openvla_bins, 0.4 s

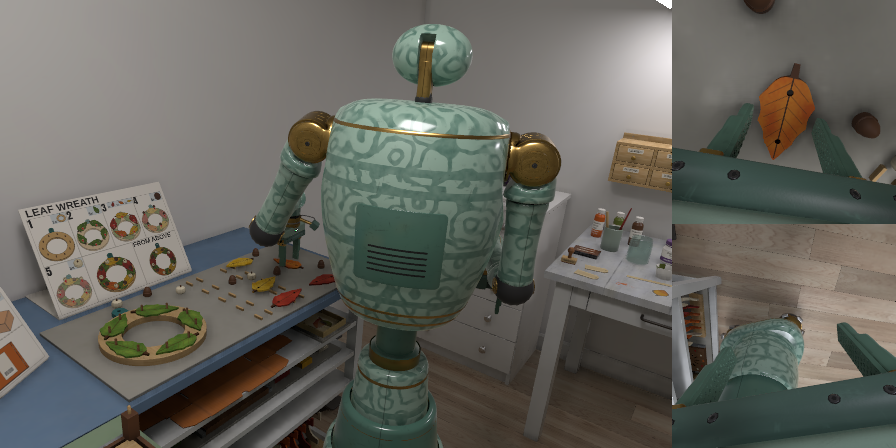R 424 248 1595, -6 94 33, 97 14 -22, 110. L -155 115 1747, -6 94 33, -50 26 -82, 65. Base. Camera 1530, 6 -94 -33

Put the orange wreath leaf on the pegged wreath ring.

128 128 128 128 128 128 255 128 132 130 128 128 128 150 128 128 128
